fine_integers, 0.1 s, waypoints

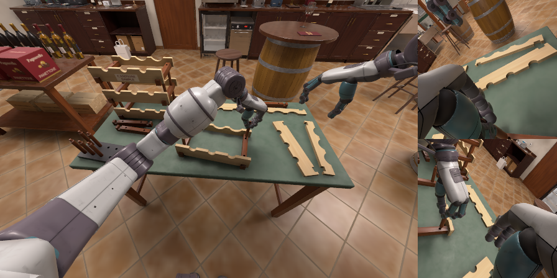R 668 -357 275, 0 0 -100, 77 64 1, 84, tips 21 5 153, 30 110 155, 6 110 154. L 696 -147 136, 4 -3 -100, -37 93 -4, 1, tips 22 -44 153, 30 -62 153, 5 -69 154. Base. Head 5 50. Camera 211 6 593, 64 5 -77, 8 -100 0
66832,-35663,27473,13390,28402,82,8446,2102,540,15311,3029,11028,15481,581,11025,15426,69552,-14685,13640,-5829,30475,-587,102,2195,-4416,15255,2987,-6166,15298,490,-6949,15422,0,0,0,835,8738

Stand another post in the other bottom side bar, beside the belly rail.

66755,-35598,27535,13428,28427,42,8480,2108,537,15299,3025,11049,15480,584,11047,15429,69527,-14743,13617,-5831,30477,-596,0,1997,-5538,14875,2954,-5899,15174,616,-5972,14944,-31,17,8,691,8635
